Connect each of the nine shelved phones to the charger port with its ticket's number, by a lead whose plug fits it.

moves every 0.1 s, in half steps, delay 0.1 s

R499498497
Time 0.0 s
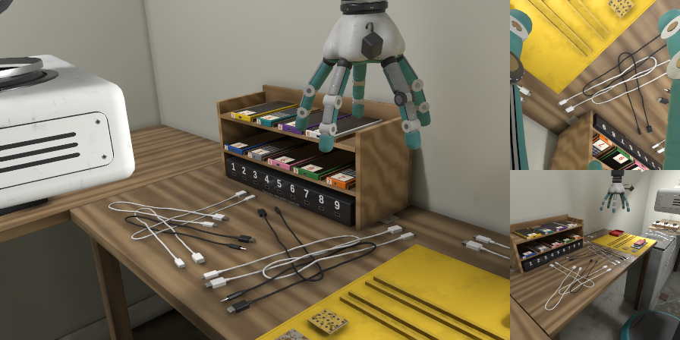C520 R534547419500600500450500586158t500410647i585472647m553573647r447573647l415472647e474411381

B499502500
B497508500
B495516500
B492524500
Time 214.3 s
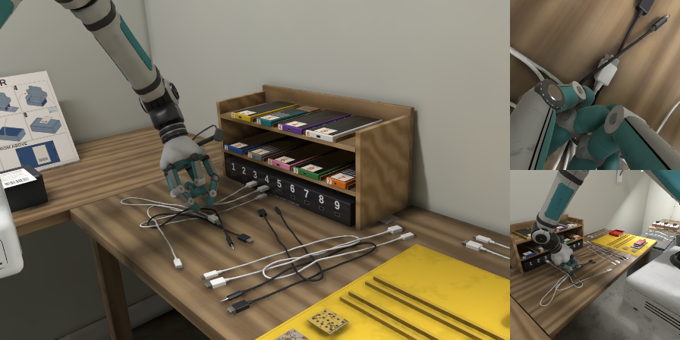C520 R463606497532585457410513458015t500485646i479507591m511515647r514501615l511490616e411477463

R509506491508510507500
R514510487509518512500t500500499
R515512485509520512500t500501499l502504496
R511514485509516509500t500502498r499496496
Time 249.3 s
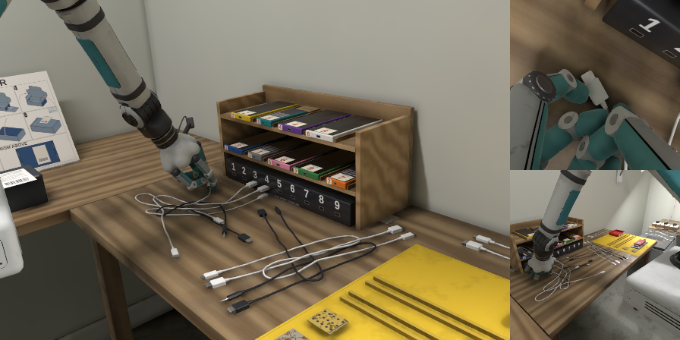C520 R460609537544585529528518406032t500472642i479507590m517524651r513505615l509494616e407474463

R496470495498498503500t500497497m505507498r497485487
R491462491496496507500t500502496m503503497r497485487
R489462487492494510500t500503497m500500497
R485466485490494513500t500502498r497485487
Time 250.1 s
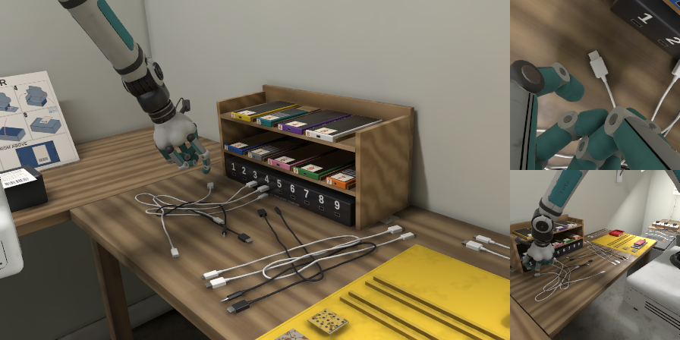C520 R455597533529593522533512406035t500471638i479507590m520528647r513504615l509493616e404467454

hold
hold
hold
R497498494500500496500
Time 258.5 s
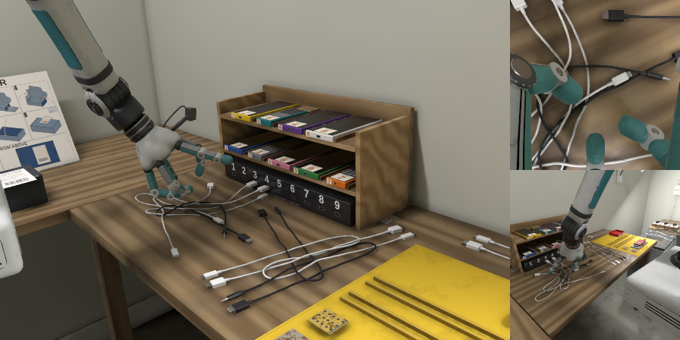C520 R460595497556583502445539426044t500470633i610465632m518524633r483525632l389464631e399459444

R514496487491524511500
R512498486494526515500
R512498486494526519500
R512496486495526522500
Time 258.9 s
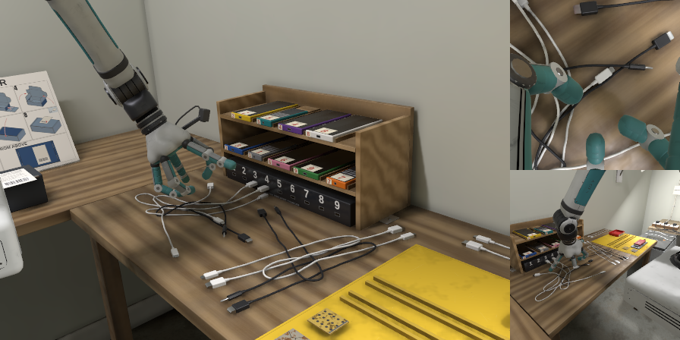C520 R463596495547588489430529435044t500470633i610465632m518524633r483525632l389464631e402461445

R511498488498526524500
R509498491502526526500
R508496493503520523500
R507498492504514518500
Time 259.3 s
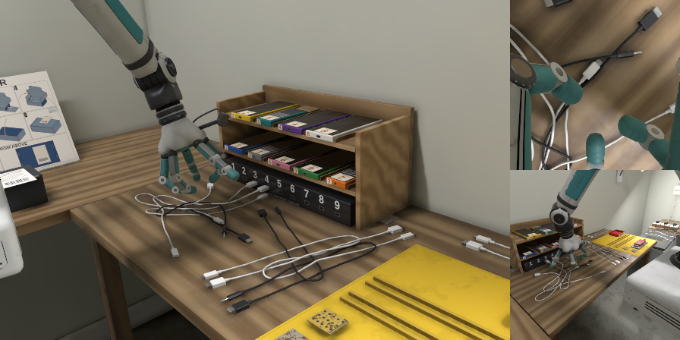C520 R465595493525595481414513450044t500470633i610465632m518524633r483525632l389464631e408463446

R502498492501508510500
hold
hold
hold
Rr504494503l497499497
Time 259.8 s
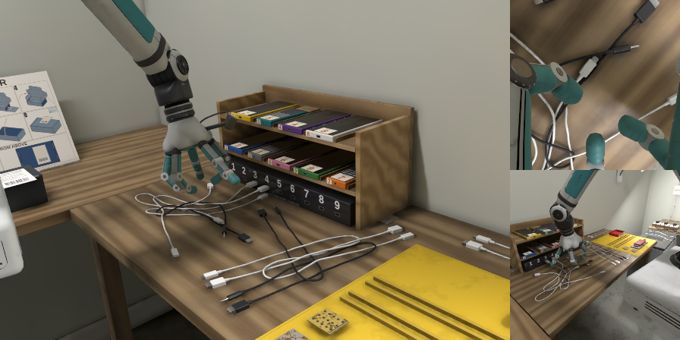C520 R465595492520596481412509454044t500470633i610465632m518524633r483525632l389464631e409463446

Ri492502506l509503508
Ri491502507r503495504l511504509
Ri480506513r500500505l521507515
Ri478507512r498503505l522507513
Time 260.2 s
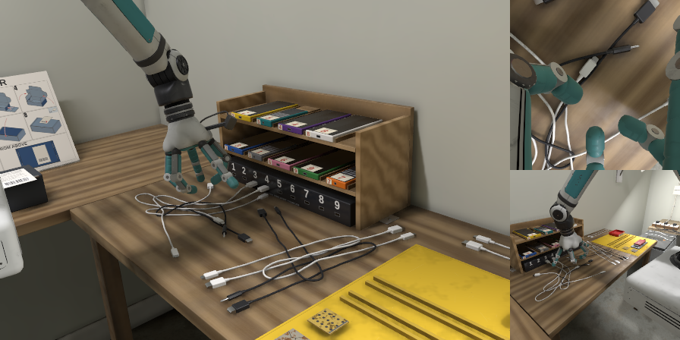C520 R465595492520596481412509454040t500470633i600467640m518524633r486520637l397466637e409463446

Ri478507511r497504506l522507511
Ri477508508r496505505l523508509
Ri476508506r496505505l524508507
Ri475508504r497504504l524508505
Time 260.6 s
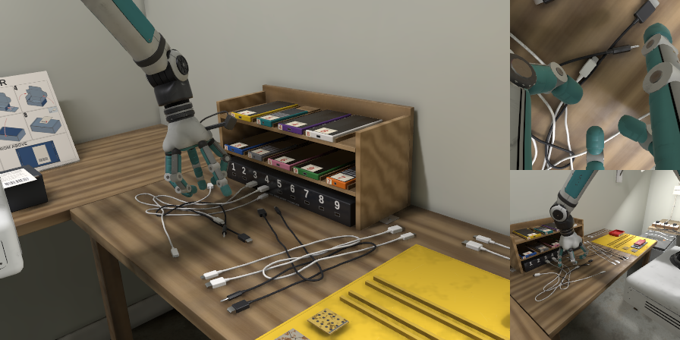C520 R465595492520596481412509454044t500470633i571477654m518524633r482525644l423475651e409463446

Ri475508502l519506502
Ri475508500l514504500
Ri475508498l510503499
Ri476508496l510503498
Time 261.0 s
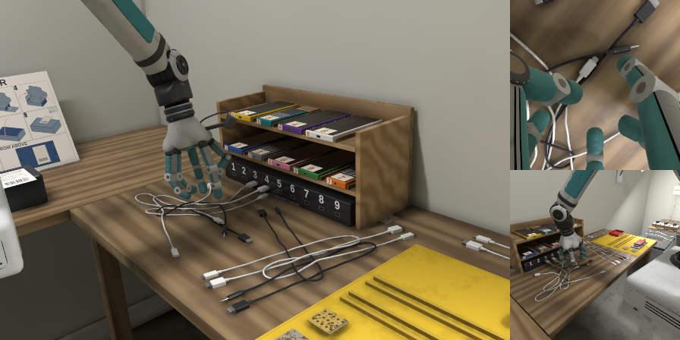C520 R465595492520596481412509454047t500470633i537488657m518524633r480528647l448483654e409463446

Ri476508494l509503498
Ri477508492l509503498
Ri478507490l508503497
Ri479507488l507502497
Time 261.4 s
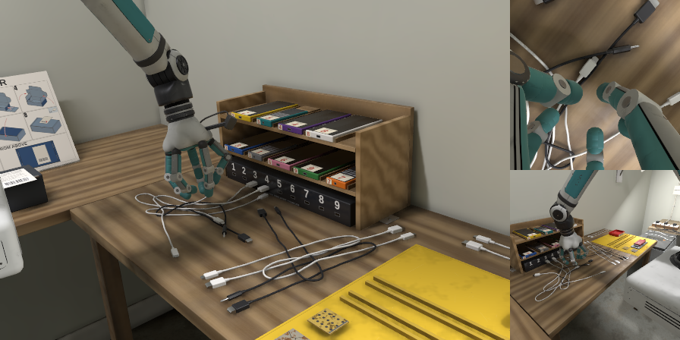C520 R465595492520596481412509454047t500470633i509497648m518524633r480528647l459487651e409463446

Ri480506486l506502497
Ri484505488l506502496
Ri489503489
Ri493502491
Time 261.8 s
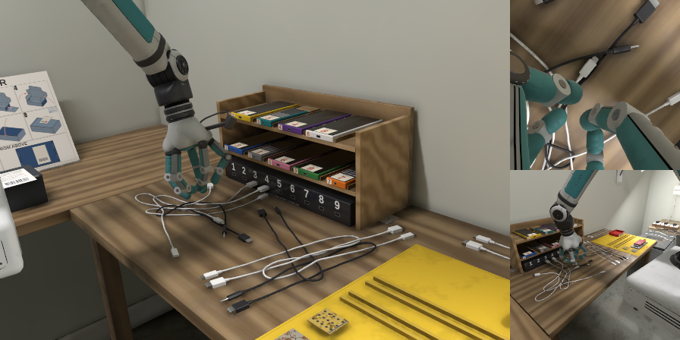C520 R465595492520596481412509454047t500470633i490503635m518524633r480528647l466489647e409463446

Ri496502493
Ri496502493
Ri497501493
Ri497501493
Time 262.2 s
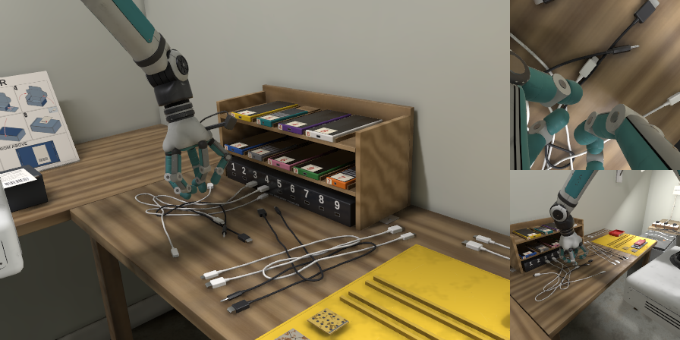C520 R465595492520596481412509454047t500470633i483506624m518524633r480528647l467489646e409463446

Ri498501493
Ri498501493
Ri498500493
Ri498500493
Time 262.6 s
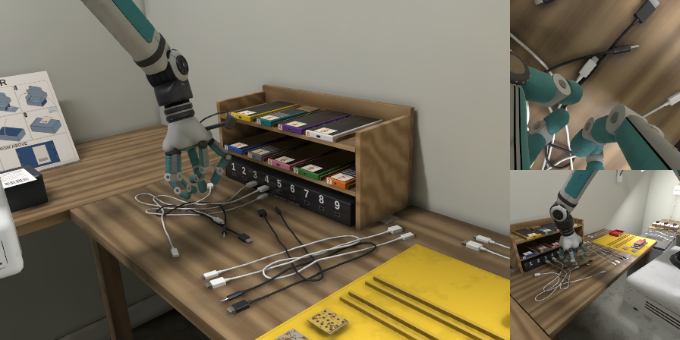C520 R465595492520596481412509454047t500470633i480507617m518524633r480528647l467489646e409463446

Ri499500492
Ri499500493
Ri500500493
Ri500500493
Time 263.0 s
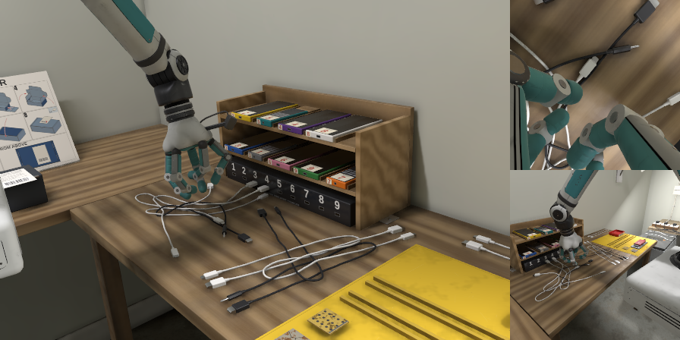C520 R465595492520596481412509454047t500470633i479507607m518524633r480528647l467489646e409463446

Ri500500493
Ri501500493
Ri501500493
Ri501500493
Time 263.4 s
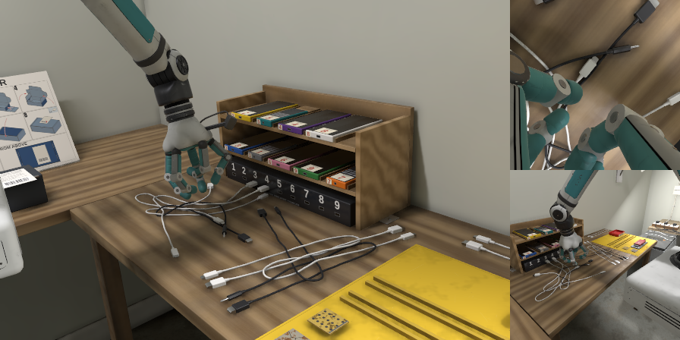C520 R465595492520596481412509454047t500470633i479507597m518524633r480528647l467489646e409463446

Rr505493500l508503500
Rr506492502l510503502
Rr512483492l520506491
Rr513483490l520506490
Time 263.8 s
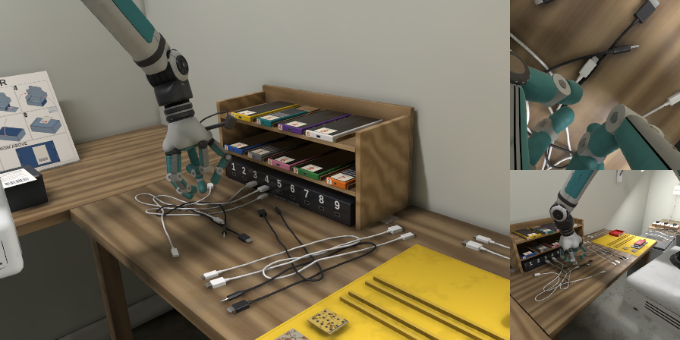C520 R465595492520596481412509454043t500470633i480507593m518524633r484522648l474492647e409463446

Rr512483489l520506489
Rr511485487l518506487
Rr510485486l516506486
Rr508485485l515508485
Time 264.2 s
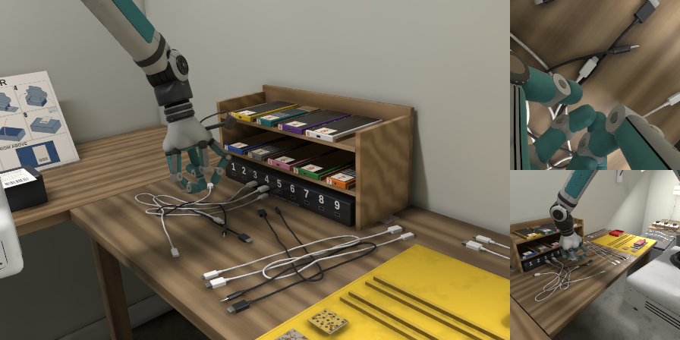C520 R465595492520596481412509454028t500470633i480507593m518524633r500506636l497495635e409463446

Rr506484485l513509484
Rr504484484l512510484
Rr503484484l511511484
Rr502484484l510513483
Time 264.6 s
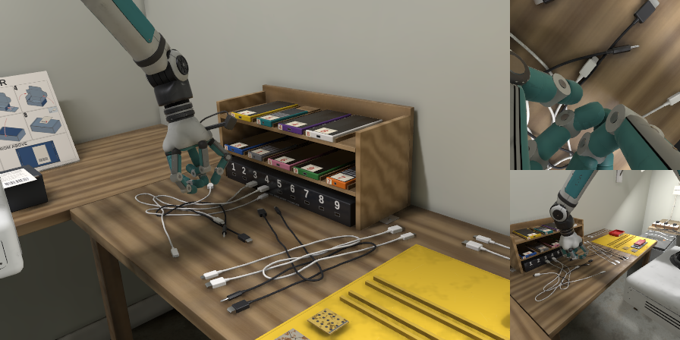C520 R465595492520596481412509454030t500470633i480507593m518524633r509502627l506492626e409463446

Rr501484483l510513483
R501500498501500498500r500484483l509514483
R501516498496500491500r499484483l508514483
R498532499490500481500r499484483l508514483
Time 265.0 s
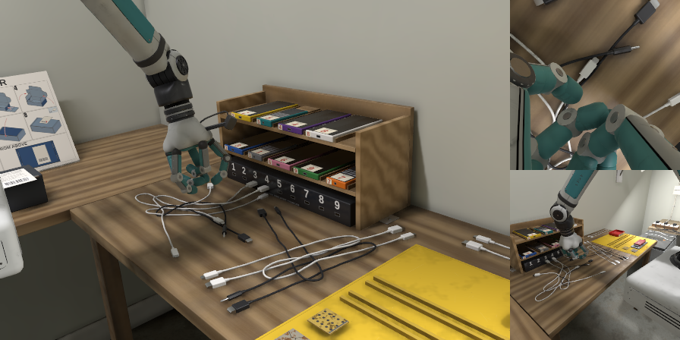C520 R466597492523595480412511453032t500470633i480507593m518524633r512501621l510491621e410464447

R497540501488500477500r498484483l508514483
R497540501489502478500r498484483l507515483
R498524499494502485500r498484483l507515483
R499506497
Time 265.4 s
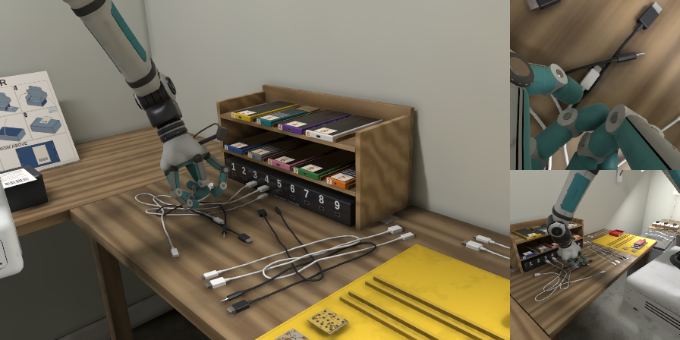C520 R465605492536589472414520453033t500470633i480507593m518524633r513501619l511491618e410469455

Rr498484483l507515483
R499498497
Rr498487488l505512488
Rr498487488l505512488
hold
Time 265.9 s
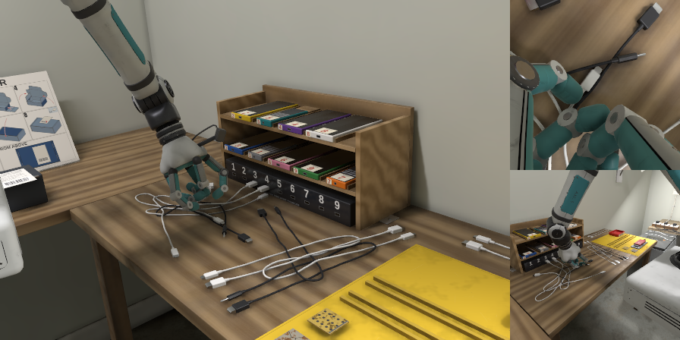C520 R466605492536589473414521453033t500470633i480507592m518524633r514501618l511491617e410469455

hold
Rm496494502
hold
Rm492490494
Rm492489492
Rm492490491
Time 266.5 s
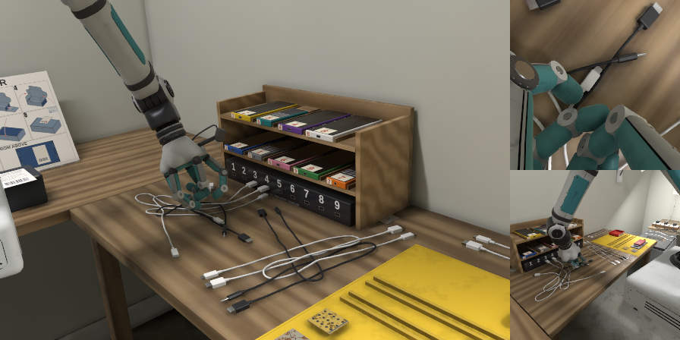C520 R466605492536589473414521453027t500470633i480507592m512516632r514501618l511491617e410469455

Rm493490491r498487488l505512488
Rm493490490r498488487l505512488
Rm492490490l505512488
Rl505512488
Rm492491490l505512488
Rm492491490r497488488
Rr497488488l505512488
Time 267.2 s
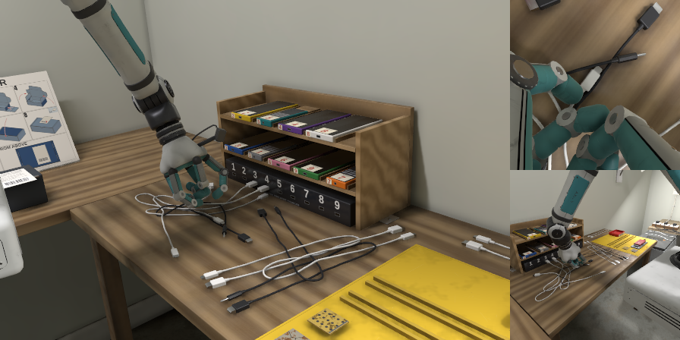C520 R466605492536589473414521453023t500470633i479507591m509511630r514500616l511490615e410469455

R499496497m492491490
R499486497504498505500r497488488l505512488
R498474495510500510500
R494468485512506511500m492491490r497488488
R488472473510512510500l505512488
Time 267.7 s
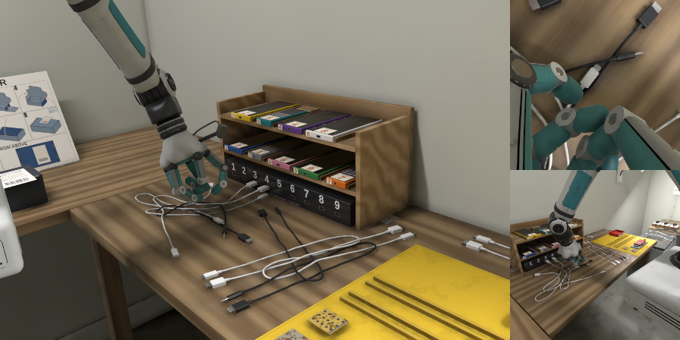C520 R465601492532592477413519454022t500470633i479507591m509510630r514500616l511489615e409467452

R477490455504520505500
R470506442497528496500r497488488
R466514438492532493500m492491489r497488487
R464516437491532495500l505512488
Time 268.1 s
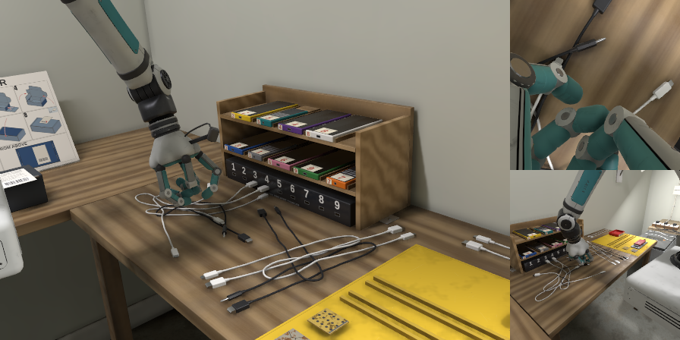C520 R460600482527593473406519470021t500470633i479507590m508509630r513499615l511489615e407463446

R465516435491532495500
R466514438492532498500
R472512448494526499500m492491489
R480508462495518497500
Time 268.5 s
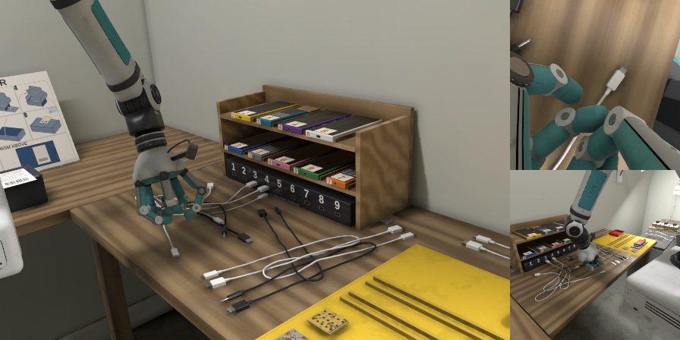C520 R452604467521590461402520494021t500470633i479507590m508508630r513499615l511489614e407462445

R490504481497510498500
R497500494
Rm492492489l505512488
hold
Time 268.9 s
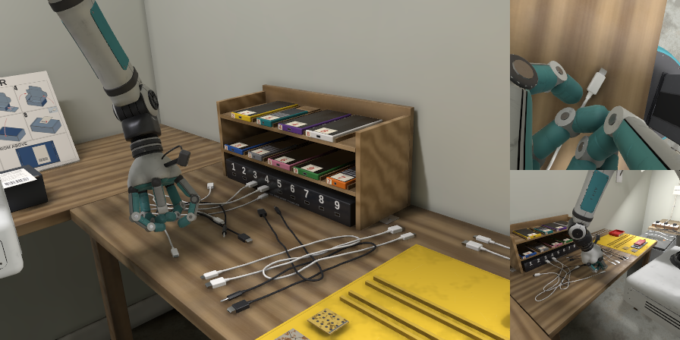C520 R450605464520589459402521498020t500469633i479507590m508507630r513499615l511489614e407463446

R499500497m495497496r499495495l502505495
R499508493
R502520485499500502500
R504530481501502503500m496496496
R504534481
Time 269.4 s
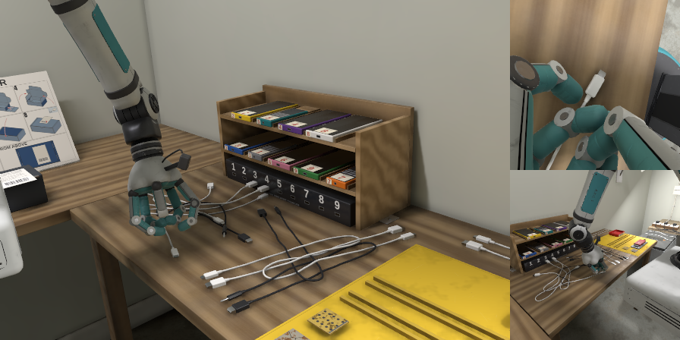C520 R451607463519589458402520498020t500470633i479507590m507508631r513500615l510489614e409464447

R503528483
R501520489
R500512496
R499506497
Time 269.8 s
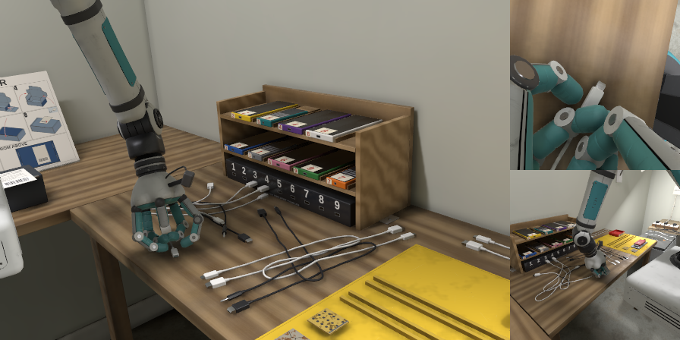C520 R451614460518589459402520499020t500470633i479507590m507508631r513500615l510489614e413467450

hold
hold
hold
Rt500503504
hold
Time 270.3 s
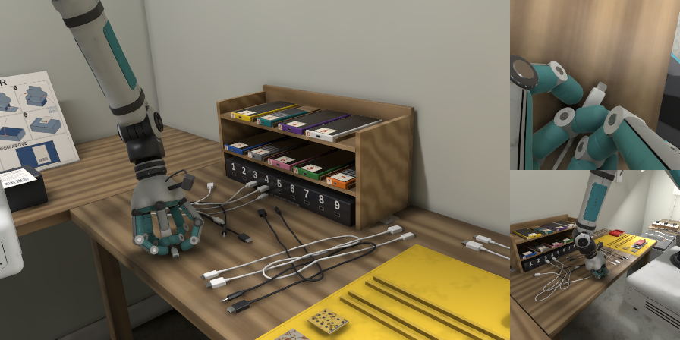C520 R451615460519589459402520499020t500470634i479507590m507508631r513500615l510489614e413467450

Rt500505502
Rt500510496
Rt500510496
Rt500510496
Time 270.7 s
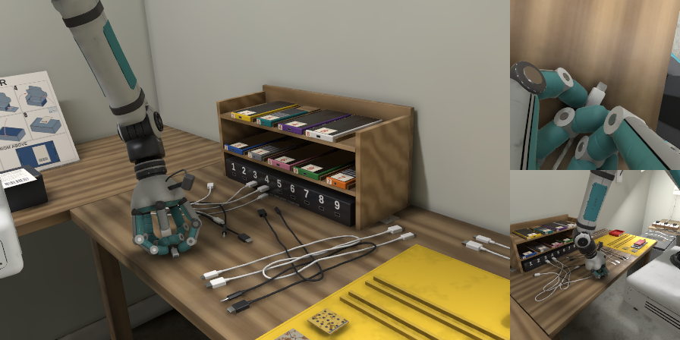C520 R451615460519589459402520499014t500478634i479507590m507508631r513500615l510489614e413467450

Rt500509495
Rt500509496
Rt500509495
Rt500509495m496496496
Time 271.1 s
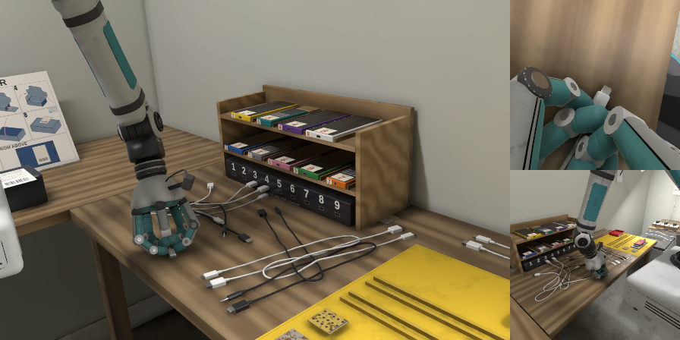C520 R451615460519589459402520499010t500485633i479507590m507509631r513500616l510489614e413467450

R499500497t500509495m496496496
Rm496495495
hold
hold
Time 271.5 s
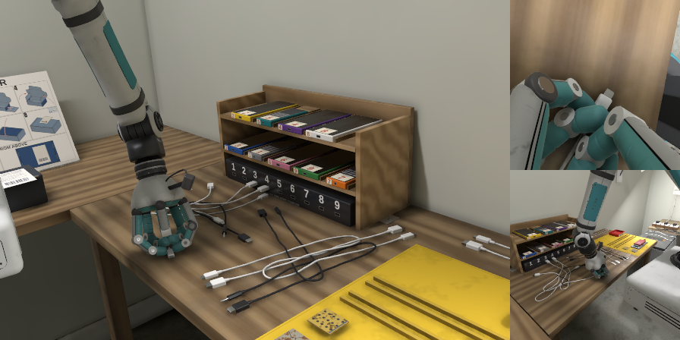C520 R451615460519589459402520499010t500487633i479507590m507512632r513500616l510489614e413467450

hold
Rt500506495
hold
hold
hold
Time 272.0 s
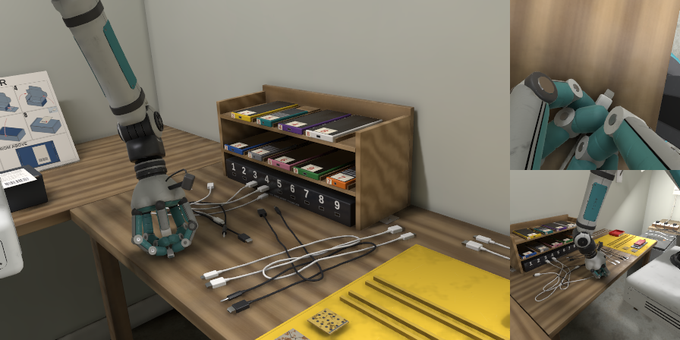C520 R451615460519589459402520499010t500487632i479507590m507512632r513500616l510489614e413467450

hold
R499502497
hold
R499504497
hold
R499500497
R499492497
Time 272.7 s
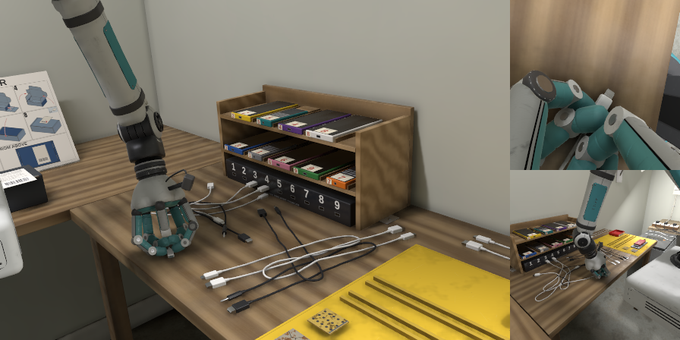C520 R451615460519589459402520499010t500487632i479507590m507511631r513500616l510489614e413467450

R499482497
R499474497
R501474498
R501484498
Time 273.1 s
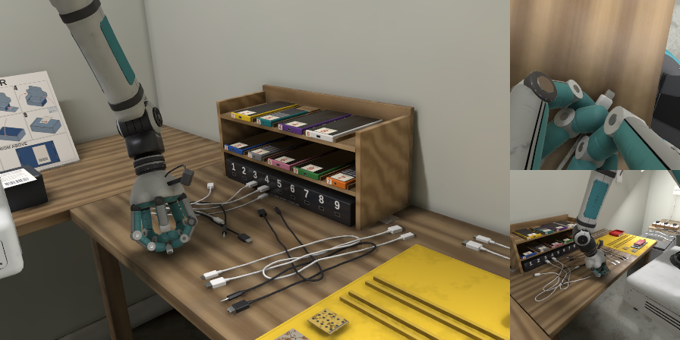C520 R451612460519589459402520499010t500488632i479507590m507512632r513500616l510489614e411465448

Rm497494495
hold
hold
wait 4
Re505498507
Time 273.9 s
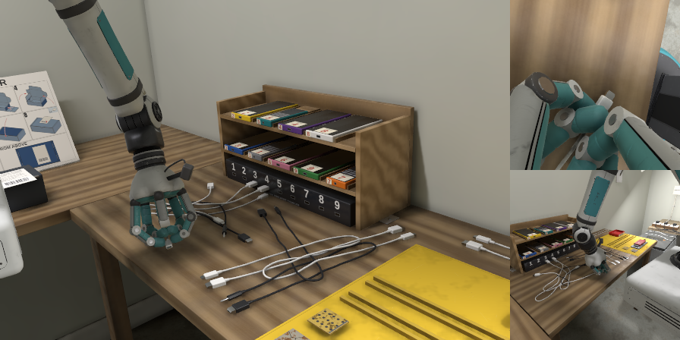C520 R451610460519589459402520499010t500488632i479507590m506513632r513500616l510489614e411464447

R499500497e508494514
Re512494516
Re511492517
Re513492518
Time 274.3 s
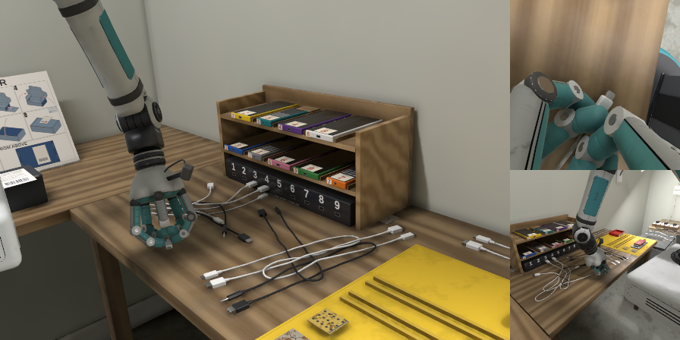C520 R451610460519589459402520499010t500488632i479507590m506513632r513500616l510489614e413463450

Re514490519
Re515490522
Re517490523
Re518490526
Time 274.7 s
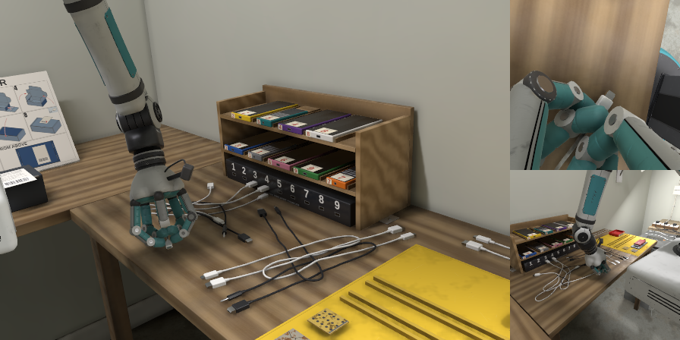C520 R451610460519589459402520499010t500488632i479507590m507512632r513500616l510489614e415461453

Re518490526
Re518490526
R498500499e518492526
Re516492525
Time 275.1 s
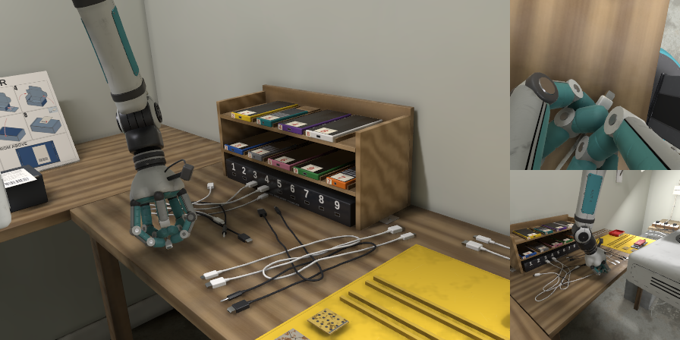C520 R451610460519589458402520499010t500488632i479507590m506513632r513500616l510489614e420458460

Re515492522
Re516492520
Re516494520
Re514494519
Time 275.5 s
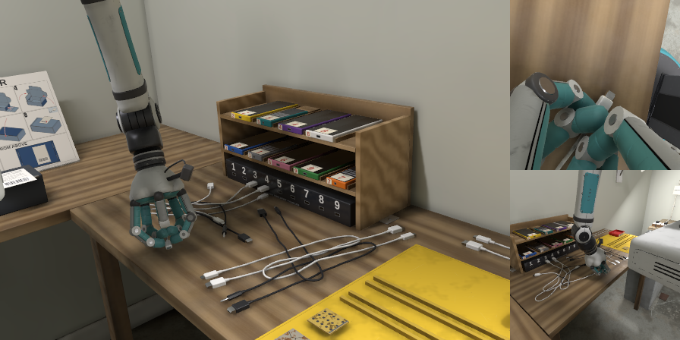C520 R451610460518589459402520499010t500488632i479507590m506513632r513500616l510489614e423456463

R499498497e513494518
Re513494518
Re513494518
R499498497e513496518
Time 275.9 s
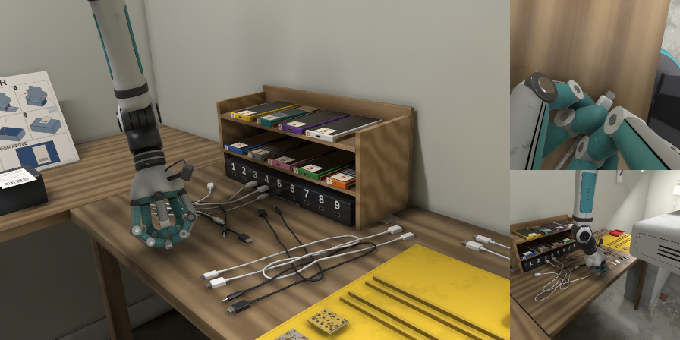C520 R451610460519589458402520499010t500488632i479507590m506513632r513500616l510489614e427455468

Re512496516
Re509498512
Re506498510
R499496497e505498507
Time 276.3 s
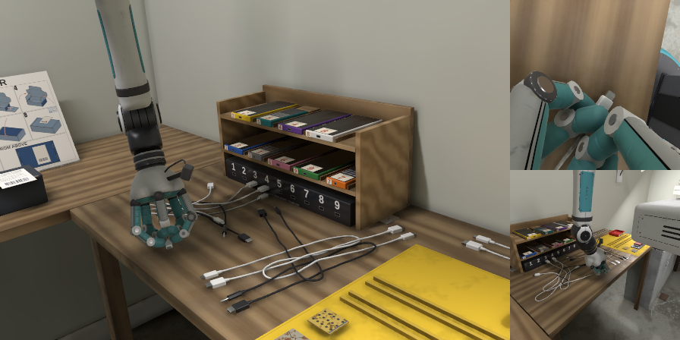C520 R451610460518589459402520499010t500488632i479507590m506513632r513500616l510489614e429454471

Re503498506
hold
Re501500503
hold
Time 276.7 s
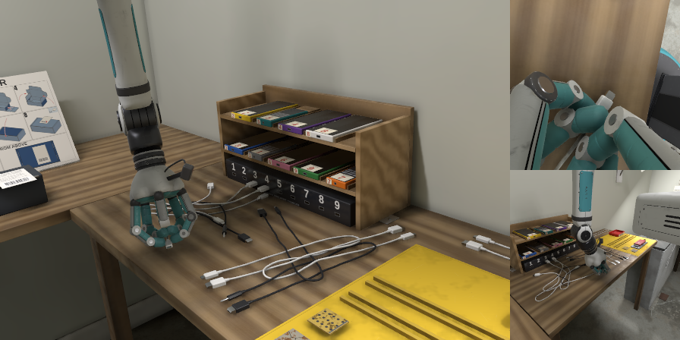C520 R451610460519589459402520499010t500488632i479507590m506513632r513500616l510489614e429454472

hold
hold
hold
R502496501500492500500
